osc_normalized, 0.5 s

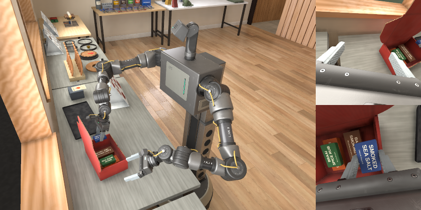R 587 -149 121, 27 0 -96, 3 -100 0, 49. L 584 250 225, 76 -45 -46, -51 -86 0, 110. Base. Camera 885 946 1125, -45 -68 -57, -84 54 3

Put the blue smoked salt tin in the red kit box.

[0.055, 0.265, -0.411, -0.002, -0.004, -0.033, 0.28, 0.000, 0.000, 0.000, 0.000, 0.000, 0.000, -1.00, 0.000, 0.000, 0.000]
